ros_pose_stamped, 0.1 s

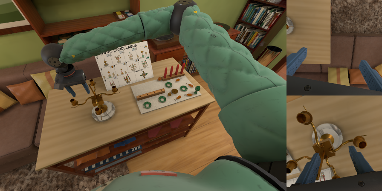R 573 205 267, 0 1 -100, -11 99 1, 60. L 539 598 557, 0 0 -100, 0 100 0, 110. Base. Head -9 50. Camera 137 -61 707, 63 -8 -78, -16 -99 -3
right_pose: {position: {x: 0.5732, y: 0.2049, z: 0.2665}, orientation: {x: 0.053, y: -0.999, z: -0.004, w: 0.000}}
right_gripper: {position: 0.0601}
left_pose: {position: {x: 0.5386, y: 0.5979, z: 0.5566}, orientation: {x: 0.001, y: -1.000, z: 0.000, w: 0.001}}
left_gripper: {position: 0.1100}
base: {forward: 0.0000, left: 0.0000, turn_left: 0.000}
head: {pan: -0.163, tilt: 0.875}

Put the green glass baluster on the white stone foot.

right_pose: {position: {x: 0.5663, y: 0.1495, z: 0.2740}, orientation: {x: -0.013, y: -1.000, z: 0.000, w: 0.003}}
left_pose: {position: {x: 0.5371, y: 0.5990, z: 0.5573}, orientation: {x: 0.002, y: -1.000, z: 0.000, w: 0.001}}
base: {forward: 0.0000, left: 0.0001, turn_left: 0.001}
